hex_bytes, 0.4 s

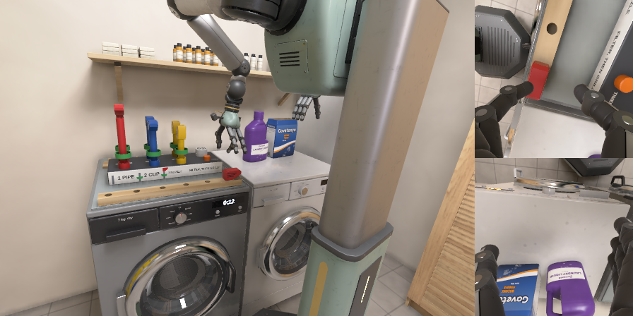R 338 107 1054, 0 100 0, -80 0 -60, 126, tips 0 -75 145, 23 74 147, 0 74 147, -23 74 147. L -40 238 895, -15 99 -8, -65 -4 76, 46, tips 0 33 145, 23 -102 129, 0 -31 146, -23 -103 129. Base. Camera 409, 2 30 95, 100 -6 0

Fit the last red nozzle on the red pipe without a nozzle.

8008008008008008000008008008008008008008008008008008008007096ACAE780681FAD4A22800800800800800800800800800800800800800800800
